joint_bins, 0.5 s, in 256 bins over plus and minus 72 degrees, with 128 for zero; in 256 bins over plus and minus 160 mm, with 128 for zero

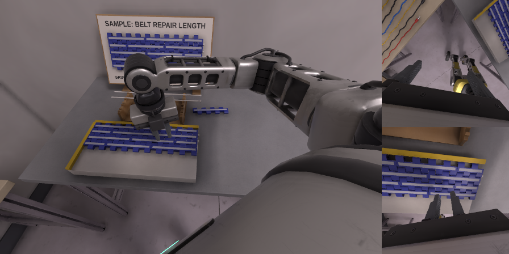R joints 67 33 -75 110 73 -102 90, 388 -117 99, -3 -7 -100, -30 -95 8, 24. L joints -4 112 42 123 -50 105 -132, 270 300 371, 0 0 -100, 0 -100 0, 110. Torso joints 466. Base. Head -32 51. Camera 105 -40 483, 54 -33 -78, -53 -85 0

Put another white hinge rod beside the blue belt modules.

137 117 123 100 124 129 78 53 128 128 128 128 128 128 128 255 128 128 128 128 128 128
